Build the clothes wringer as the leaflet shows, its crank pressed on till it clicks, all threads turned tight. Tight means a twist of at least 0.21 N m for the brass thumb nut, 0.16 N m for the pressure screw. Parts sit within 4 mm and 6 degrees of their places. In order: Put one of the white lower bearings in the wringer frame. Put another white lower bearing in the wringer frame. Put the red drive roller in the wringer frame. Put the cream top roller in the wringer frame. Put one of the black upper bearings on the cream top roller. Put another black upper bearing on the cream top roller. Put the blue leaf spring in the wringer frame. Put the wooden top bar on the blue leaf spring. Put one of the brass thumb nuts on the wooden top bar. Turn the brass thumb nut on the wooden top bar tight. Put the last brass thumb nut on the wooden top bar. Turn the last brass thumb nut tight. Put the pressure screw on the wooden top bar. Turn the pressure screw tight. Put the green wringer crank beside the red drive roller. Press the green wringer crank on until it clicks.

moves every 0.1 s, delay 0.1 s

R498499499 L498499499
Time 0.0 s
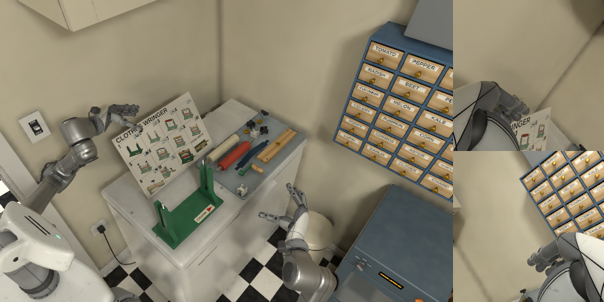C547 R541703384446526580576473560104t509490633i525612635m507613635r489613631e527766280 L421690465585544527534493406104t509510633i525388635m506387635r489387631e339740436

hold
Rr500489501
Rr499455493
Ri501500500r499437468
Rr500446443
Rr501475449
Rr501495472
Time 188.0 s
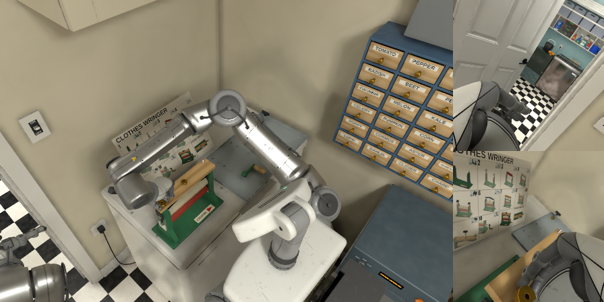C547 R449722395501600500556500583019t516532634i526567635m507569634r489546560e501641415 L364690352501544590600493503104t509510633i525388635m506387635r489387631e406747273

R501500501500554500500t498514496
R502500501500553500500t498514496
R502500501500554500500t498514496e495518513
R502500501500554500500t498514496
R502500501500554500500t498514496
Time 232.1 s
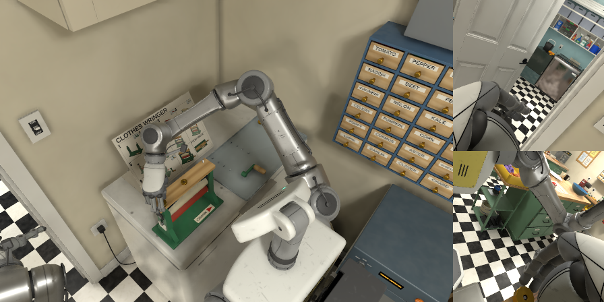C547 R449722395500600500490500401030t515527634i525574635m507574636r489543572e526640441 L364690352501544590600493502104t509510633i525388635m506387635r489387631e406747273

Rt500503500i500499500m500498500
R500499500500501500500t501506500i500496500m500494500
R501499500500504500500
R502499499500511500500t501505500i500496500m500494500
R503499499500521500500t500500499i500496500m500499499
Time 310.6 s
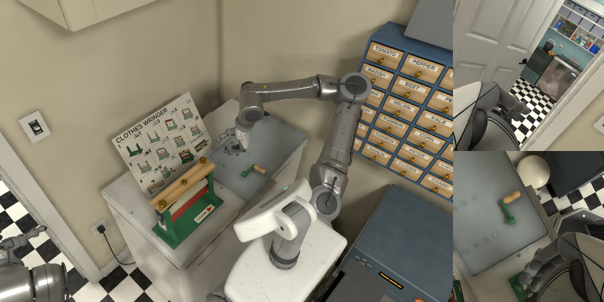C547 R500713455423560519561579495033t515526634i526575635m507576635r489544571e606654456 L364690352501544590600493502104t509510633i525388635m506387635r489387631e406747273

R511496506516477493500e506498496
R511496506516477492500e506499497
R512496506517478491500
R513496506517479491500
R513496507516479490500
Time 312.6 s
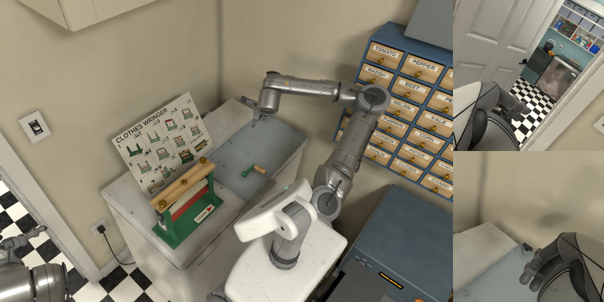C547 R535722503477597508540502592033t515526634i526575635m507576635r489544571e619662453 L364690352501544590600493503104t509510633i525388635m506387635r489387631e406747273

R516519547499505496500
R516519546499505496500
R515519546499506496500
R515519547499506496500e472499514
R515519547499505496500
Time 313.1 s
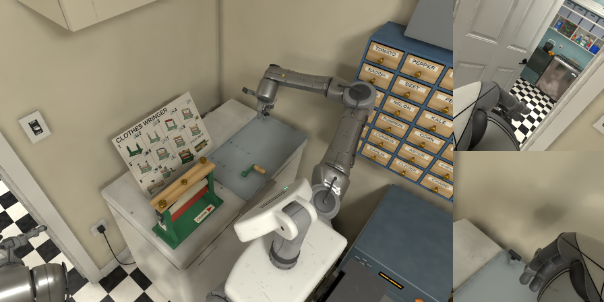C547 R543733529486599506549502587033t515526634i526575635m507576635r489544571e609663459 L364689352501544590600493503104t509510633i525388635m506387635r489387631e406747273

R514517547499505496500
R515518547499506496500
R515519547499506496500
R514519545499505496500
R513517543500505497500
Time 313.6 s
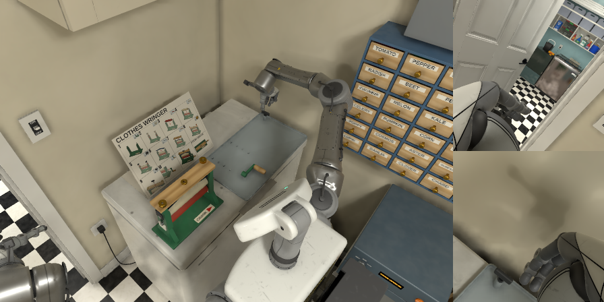C547 R552744555496600501557501582033t515526634i526575635m507576635r489544571e591670468 L364689353501544590600493503104t509510633i525388635m506387635r489387631e406747273

R511513535500504497500
R508509524501503498500
R504505513
R501501504501501500500
hold
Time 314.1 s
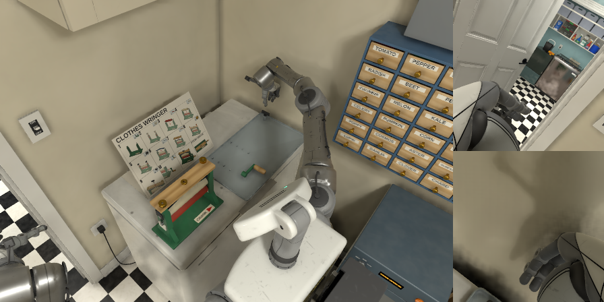C547 R557750569500600500561500579033t515526634i526575635m507576635r489544571e581680472 L364690353501544590600493502104t509510633i525388635m506387635r489387631e406747273

hold
R500499498501500500500
hold
R500501499t500502500m500498500
R499510499t500501500i500501501m500499500
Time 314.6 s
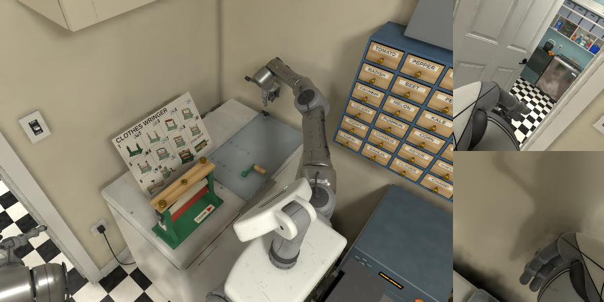C547 R556750569500600501561500579033t515526634i526575635m507576635r489544571e581680472 L364689353501544590600493502104t509510633i525388635m506387635r489387631e406747273

R498520499t501512497i499496499m500494498r500500499
R498526500t500501500i500499500m500498500r500500501
R498527500t500502500i500499500m500499500
R499523499t500510497i500494499m500495498r500500498
R499517498t500498501i500500501m500501501r499500500
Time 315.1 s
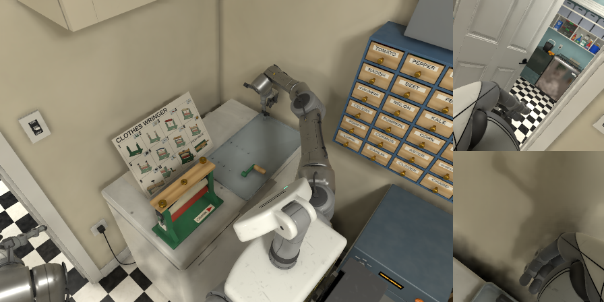C547 R555763569500600500561500579026t515531634i525574635m507572635r489544572e578687474 L364690353501544590600493502104t509510633i525388635m506387635r489387631e406747273

R500512498i500500501m500502501r500500501
R501510498i500503501r500500501
Rm500501500
R500501499
hold
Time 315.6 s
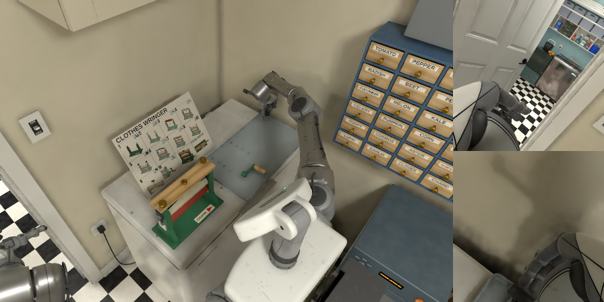C547 R555768569500600501561500579027t515529634i525573636m507573635r489544571e577690474 L364689353501544590600493502104t509510633i525388635m506387635r489387631e406747273

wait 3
R500498498
hold
R500498498
R500498498
hold
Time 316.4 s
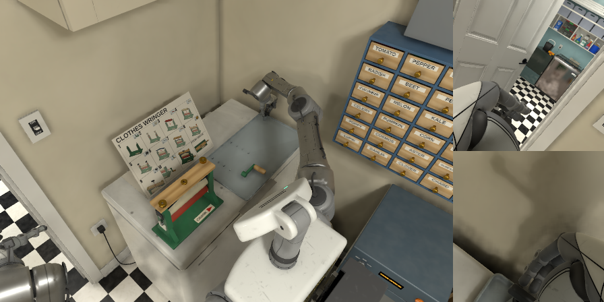C547 R555768569500600501561500579027t515529634i525573636m507573635r489544571e577689474 L364689353501544590600493502104t509510633i525388635m506387635r489387631e406747273

Rt500502500i500499500
Rt501505500i500496500m500496500
Rt501506500i500494500m500495500
Rt501505500i500494500m500495500
Rt501505500i500494500m500495500
Rt501505500i500494500m500495500
Rt501505500i500494500m500495500
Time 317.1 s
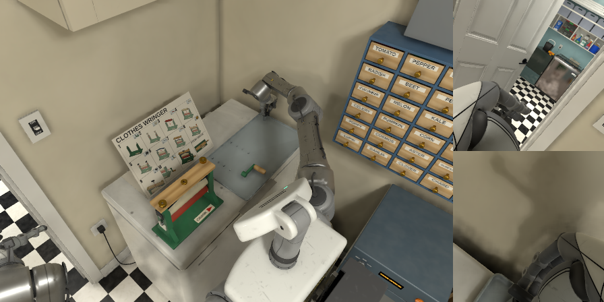C547 R555768569500600501561500579013t516537634i525565636m507566635r489544571e577689474 L364689353501544590600493502104t509510633i525388635m506387635r489387631e406747273

Rt501505500i500494500m500495500
Rt500500499i500499500m500495500
Rt501506498i499496498m500497499
Rt502515494i498492496m499494496r500500497
Rt503524491i498489495m499492495
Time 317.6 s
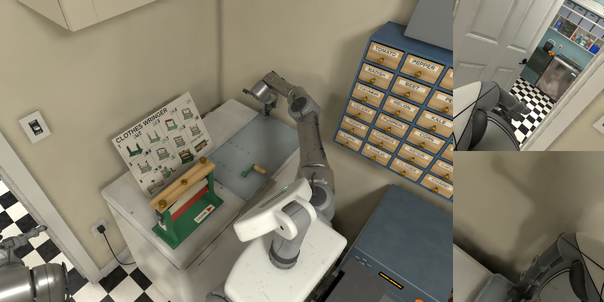C547 R555768569500600501561500579007t517538634i525561636m507561636r489544571e577689474 L364689353501544590600493502104t509510633i525388635m506387635r489387631e406747273

Rt503524491i498489496m499491495r500500497
Rt502522492i498488496r500500497
Rt502522492r500500497
Rt502521491r500500497
Rt502522491r500501497
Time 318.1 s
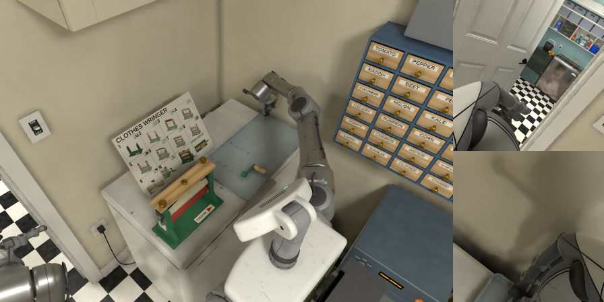C547 R555768569500600501561500579005t517540634i526561636m507562635r489544566e577689474 L364689353501544590600493502104t509510633i525388635m506387635r489387631e406747273

Rt502522491r500501497
R500492498t502522491r500501497
R500483498t502521491
R501476498t502521491r500501498
R500473497t502521491
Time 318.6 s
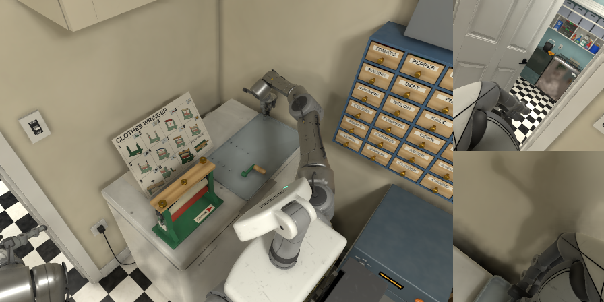C547 R555764569500600501561499579005t517541634i526561636m507562635r489545562e578686474 L364689353501544590600493502104t509510633i525388635m506387635r489387631e406747273

R496473491t502521492r500502499
R490475482t502521492e502478497
R484476472499501499500t502521492e503473493
R478476463t502521492
R475476459t501522492
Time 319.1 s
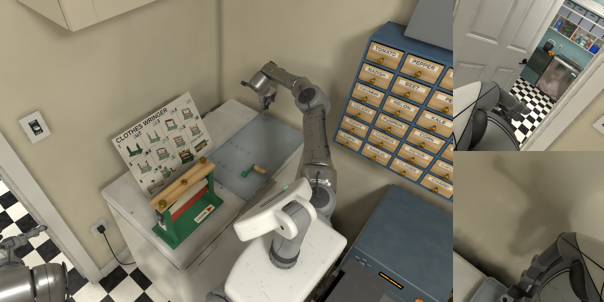C547 R549751560500600501562499578005t517540634i526561636m507561635r489547560e583672470 L364690353501544590600493503104t509510633i525388635m506387635r489387631e406747273

R475476458t501522492
R475476458499501500500t501522492
R475476458t501521492
R475477459t501521492
R474477459t501521492e493483494
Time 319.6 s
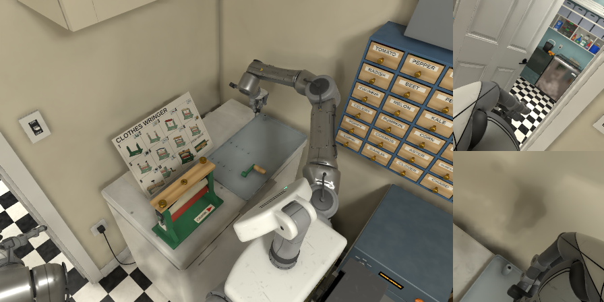C547 R536738538500600501563499578005t517541634i526561636m507562635r489547560e586661465 L364690352501544590600493502104t509510633i525388635m506387635r489387631e406747273

R474476458t501521492e491482494
R475476458499501500500t501521492e490484494
R475477458t501521492
R475477458t501521492
R475476459t501521492i497487495
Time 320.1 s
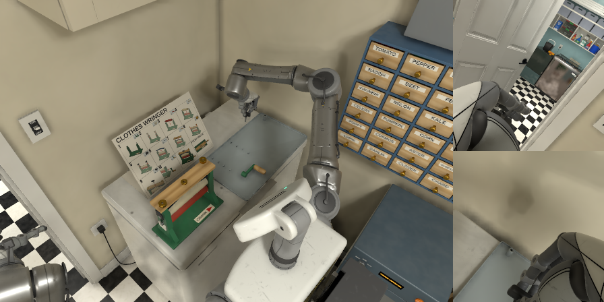C547 R522726516500600501563499577005t517541634i526561636m507562635r489547560e583652462 L364690352501544590600493502104t509510633i525388635m506387635r489387631e406747273

R475476458t501521492
R475477458t501521492
R474477458499501499500t501521492e476484493
R474477459t501521492e474483491
R475477459t501521492e475484491
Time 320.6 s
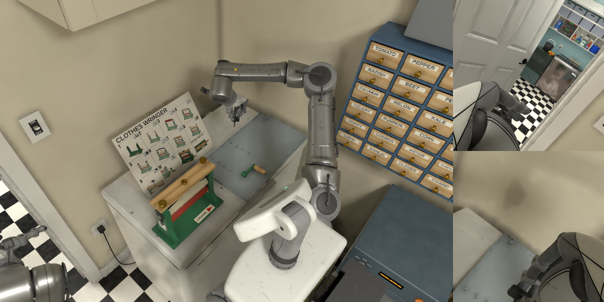C547 R508713493500600501564499577005t517541634i525561636m507561635r489547560e574643457 L364689352501544590600493503104t509510633i525388635m506387635r489387631e406747273

R475477458t501521492e474486490
R475478458499501500500t501521492e472486489
R474481457t501521492e471487489
R473484456t500521492e468483483
R473488456t500521492e466481478
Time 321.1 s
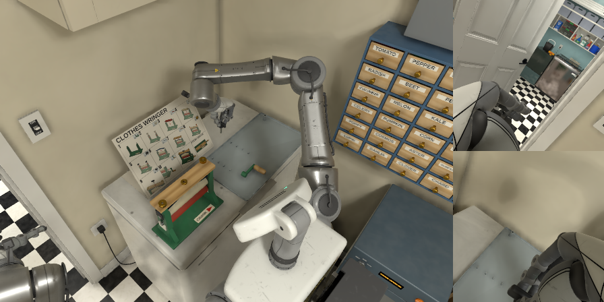C547 R494702470500600501565499576005t517541634i525561636m507561635r489547560e560634450 L364690352501544590600493503104t509510633i525388635m506387635r489387631e406747273

R473492455t500521492e465486480
R473495455499501500500t500521492e465490481
R473498455t500521492e463487475
R473499455t500521492e463489473
R473499454t500521492e465494476
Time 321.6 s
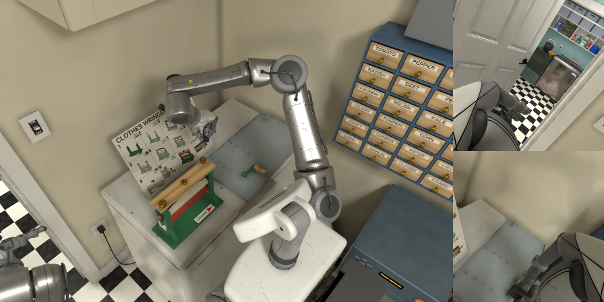C547 R479699446501600501565499576005t517541634i525561636m507561635r489547560e542626437 L364690352501544590600493503104t509510633i525388635m506387635r489387631e406747273

R474500455t500521492e465499478
R474501456499501501500t500521492e465501478
R478507462t500521492
R484516472t500521492
R492521483t500521492
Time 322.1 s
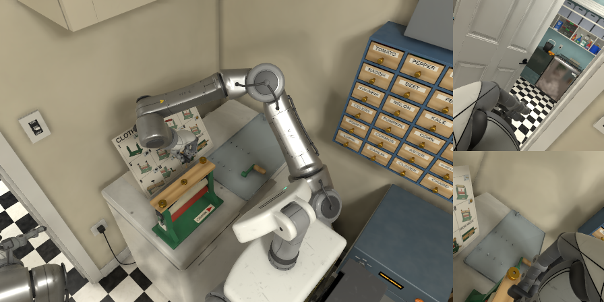C547 R465701423501600501566499575005t517541634i525561636m507561635r489547560e525627426 L364690352501544590600493503104t509510633i525388635m506387635r489387631e406747273

R498520493t500521492
R501514499t500521492
Rt499521492
Rt499521492
Rt499521492
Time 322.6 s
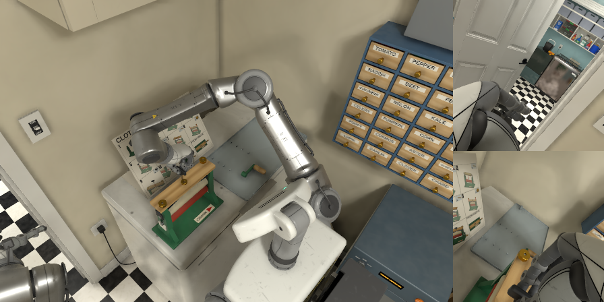C547 R463709420500600500566500575005t517541634i525561636m507561635r489547560e522630426 L364690352501544590600493502104t509510633i525388635m506387635r489387631e406747273

Rt499521492
Rt499521492
Rt499521492
R503500501t499521492m500492496
R503500501t499521492
R502500501t499521492
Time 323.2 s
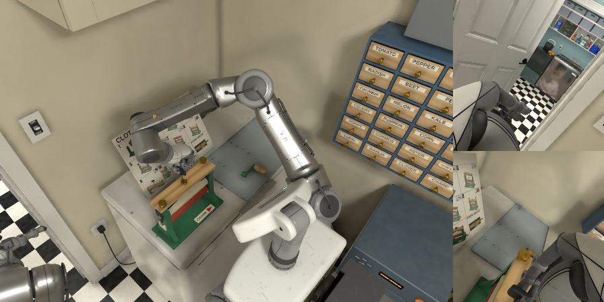C547 R463709420500600500566500575005t517541634i525561636m507562635r489547560e522630427 L364690352501544590600493502104t509510633i525388635m506387635r489387631e406747273

Rt499521492
Rt499521492
Rt499521492
R503500499501500501500t499521492
R505501498t499521492
R505502497501500501500t499521492
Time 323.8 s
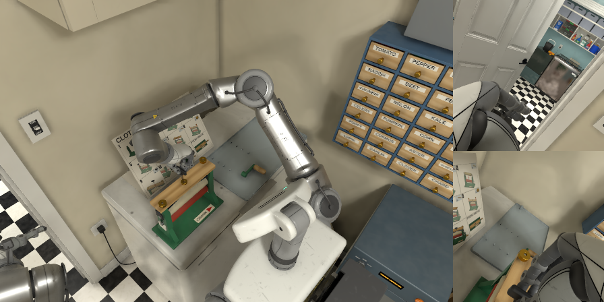C547 R463709420500600501566500575005t517541634i525561636m507562635r489547560e522629427 L364690352501544590600493502104t509510633i525388635m506387635r489387631e406747273

R505503498502500501500t499521492
R503504499t499521492
R502504500t499521492
R502504500t498521492
R502504500t498521492
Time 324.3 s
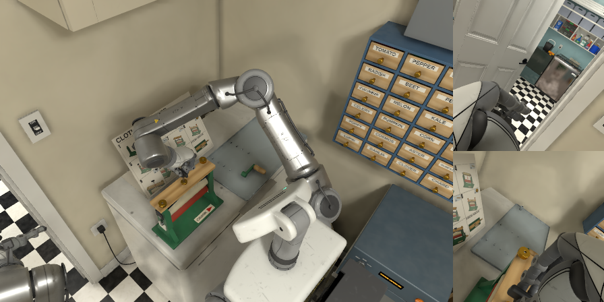C547 R464712419499600503566499575005t517541634i525561636m507562635r489547560e522630427 L364690352501544590600493502104t509510633i525388635m506387635r489387631e406747273

R502504500t498521492
R502504500t498521492
R502504500t498521492
R502504500t498521492
R502504500t498521492
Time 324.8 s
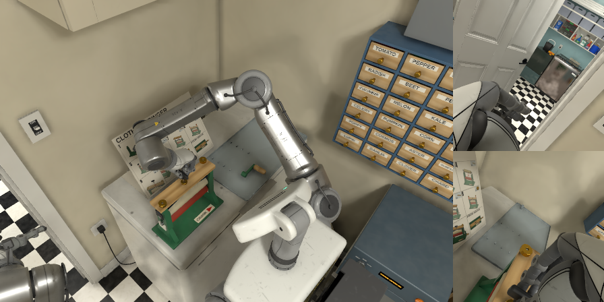C547 R464714419499600503566499575005t517541634i525561636m507562635r489547560e521631427 L364690352501544590600493502104t509510633i525388635m506387635r489387631e406747273

R502504500t498521492
R502504500t498521492
R501504500t498521492e496502498
R501504500t498521492
R502503500t498521492
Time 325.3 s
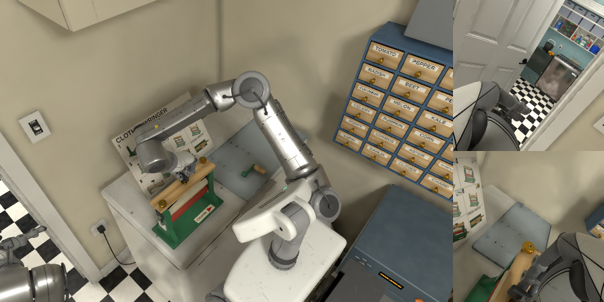C547 R464717420499600503566499575005t517541634i525561636m507562635r489547560e520631427 L364690352501544590600493502104t509510633i525388635m506387635r489387631e406747273

R502502500t498521492
Rt498521491i498488495
Rt498521491
Rt498521491
Rt498517494i498490496m499494497
Rt499507498i499496499m500498499
Rt500499500i500501500m500501500
hold
Ri500501500m500501500
Rt500499500i500501500m500501500
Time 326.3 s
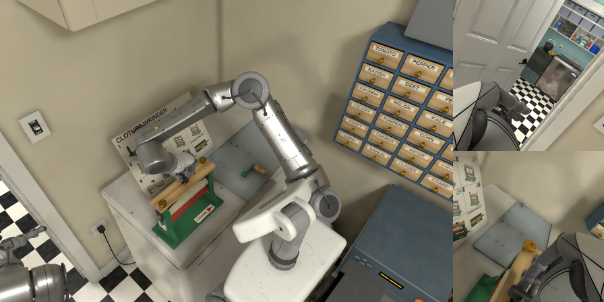C547 R464718420499600503566499575009t516538634i525563636m507563635r489547560e520632427 L364690352501544590600493502104t509510633i525388635m506387635r489387631e406747273

Rt500498500i500503500m500503500
Rt499494500i500507500m500506500r500499503
Rt499491500i500509500m500509500r500499505
Rt498489500i500511500m500511501r500499506
Rt498489500i500511500m500511501r500499506
Rt498491500i500510500m499510500r500499505
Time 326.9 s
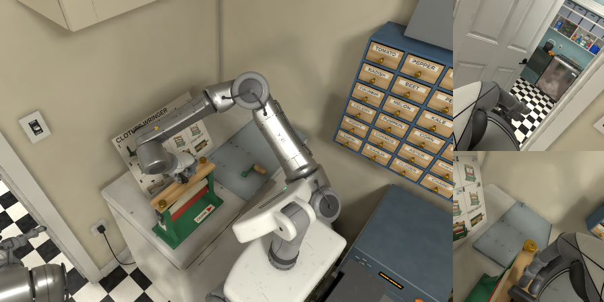C547 R464718420499600503566499575030t515528634i525574636m507574635r489546566e520632427 L364690352501544590600493502104t509510633i525388635m506387635r489387631e406747273

Rt499494500m499506500r500498504
hold
hold
Rr500500501
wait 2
R500499504499501500500
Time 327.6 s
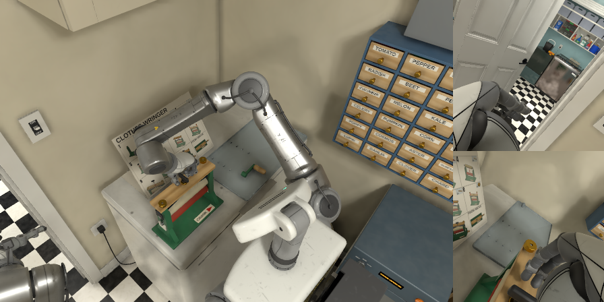C547 R464718419499600503566499575046t514520634i526582636m506582636r489544571e520632427 L364690352501544590600493502104t509510633i525388635m506387635r489387631e406747273

R498500508
R499500510499500500500
R501500511
R503499511499500500500
R504499511499500499500
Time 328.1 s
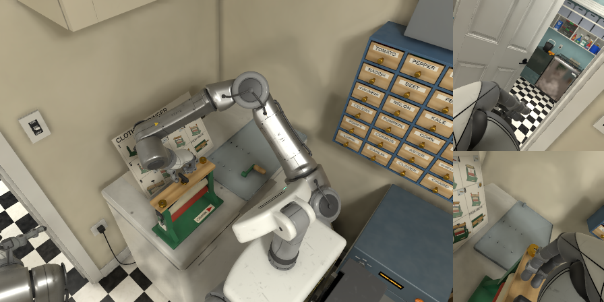C547 R463718424499600501566500575046t514520634i526582636m506582636r489544571e521633430 L364690352501544590600493502104t509510633i525388635m506387635r489387631e406747273

R506500513
R509500514
R514500511500500501500
R518500506t501504500
R520499499t501505500
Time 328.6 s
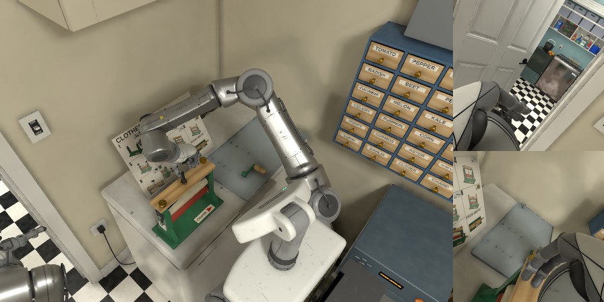C547 R467719430499600500566501575049t513516634i526582636m506582636r489544571e526633434 L364690352501544590600493502104t509510633i525388635m506387635r489387631e406747273

R519499493e507494499
R514499486t501503500
R507499481
R500499481t500498500
R494500484t499495500
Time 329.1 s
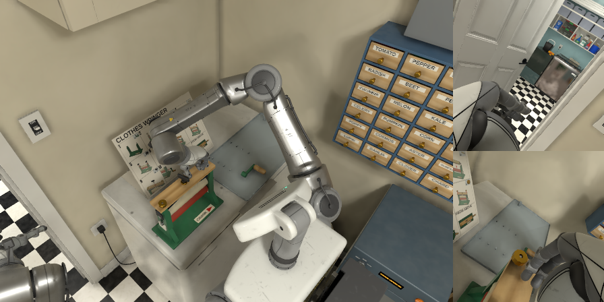C547 R474718425499600500566501575040t514526634i526582636m506582636r489544571e528630432 L364689352501544590600493502104t509510633i525388635m506387635r489387631e406747273

R488500489t499494500
R485500494t499493500
R484500501t499494500
R486500507t499495500
R491500513
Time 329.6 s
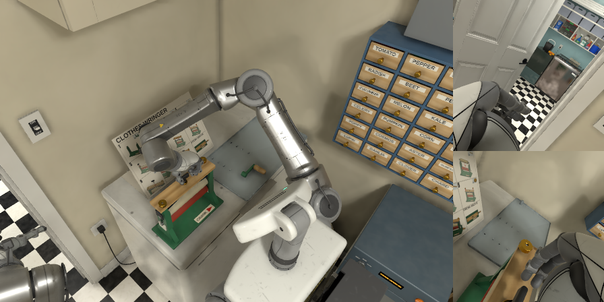C547 R466719421500600500566500575047t513519634i526582636m506582636r489544571e521633430 L364690352501544590600493503104t509510633i525388635m506387635r489387631e406747273

R496500516
R502499517t500502500
R508499516e507500506
R514500512t501505500e510498506
R518499506500500500500t501506500e511497506
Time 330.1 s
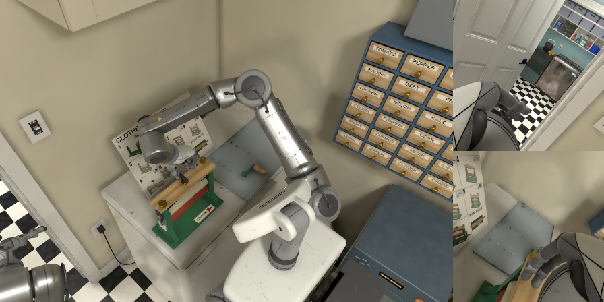C547 R466719429500600500566500575052t513514634i526582636m506582636r489544571e524633433 L364690352501544590600493502104t509510633i525388635m506387635r489387631e406747273

R519499500t501508500e510497504
R519500493
R515499487t501505500
R509499482
R501500481t500498500
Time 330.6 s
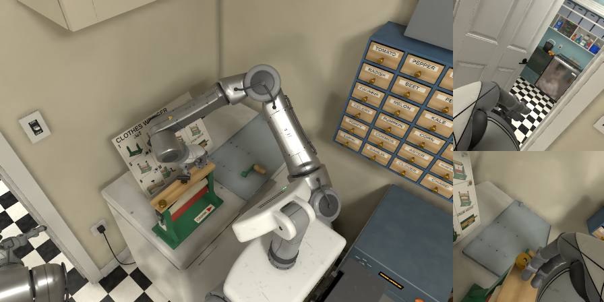C547 R474719427499600500566501575040t514525634i526582636m506582636r489544571e529631434 L364689352501544590600493502104t509510633i525388635m506387635r489387631e406747273

R494500483t499495500
R489500488t499493500
R486500493t499492500
R484500500t499493500
R486500505
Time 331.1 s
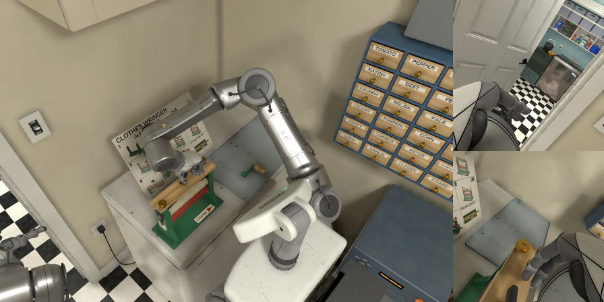C547 R468719420500600500566500575045t514521634i526582636m506582636r489544571e522632430 L364690352501544590600493502104t509510633i525388635m506387635r489387631e406747273

R493500505
R499499502
Rt500501501
hold
R501500501t500502501
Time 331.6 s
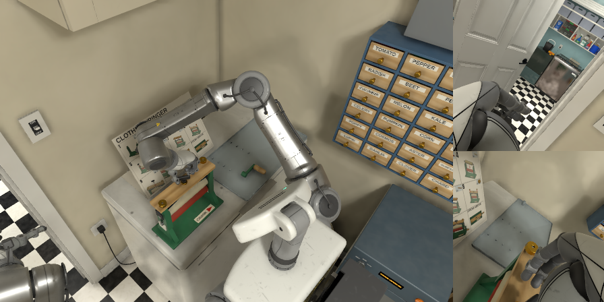C547 R465719422500600500566500575049t513517634i526582636m506582636r489544571e521633430 L364690352501544590600493502104t509510633i525388635m506387635r489387631e406747273

R499500508t500503500
R498500514e499502502
R502500517t501504500
R508499517
R513499513t501505499
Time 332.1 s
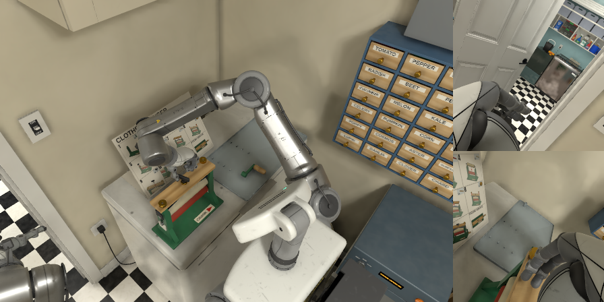C547 R464719428500600499566501575049t513516635i526582636m506582636r489544571e523634432 L364690352501544590600493502104t509510633i525388635m506387635r489387631e406747273

R517500507t501506499
R519500500t501507499
R519499494t501506499
R515498488
R509499483
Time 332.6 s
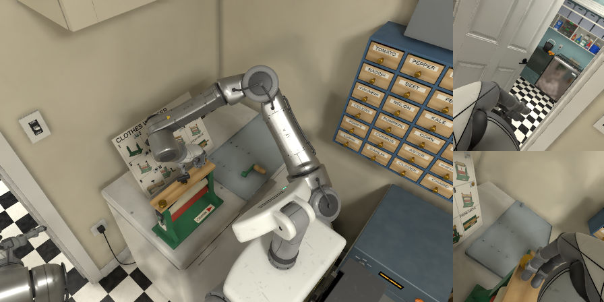C547 R473719429499600500566501575041t514525633i526582636m506582636r489544571e529631435 L364690352501544590600493502104t509510633i525388635m506387635r489387631e406747273

R502500482t499497501
R495500483t499495501
R489500487t499493501
R486500492t499492501e484503490
R484500499t499493501
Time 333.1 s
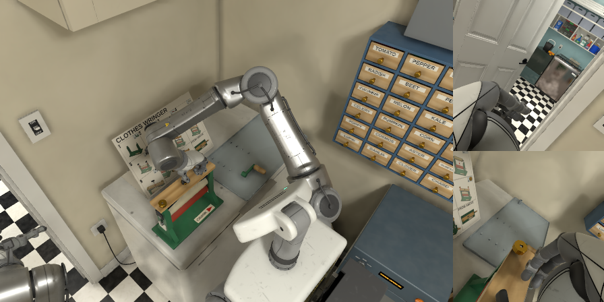C547 R470719421500600500566500575042t514524634i526582636m506582636r489544571e523631430 L364690352501544590600493502104t509510633i525388635m506387635r489387631e406747273

R485500506t499494501
R489500512t499496500
R495500516t500499500
R501500517
R507499517t501503500
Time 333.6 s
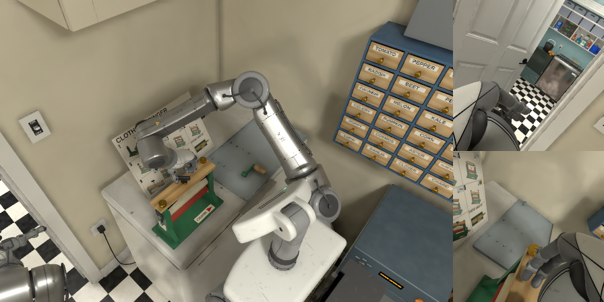C547 R464719426500600499566500575051t513515635i526582636m506582636r489544571e521634431 L364690352501544590600493502104t509510633i525388635m506387635r489387631e406747273

R513499513t501505499
R517500508t501506499
R519499501t501507499
R519499495t501507500
R516499488t501506500e504495497
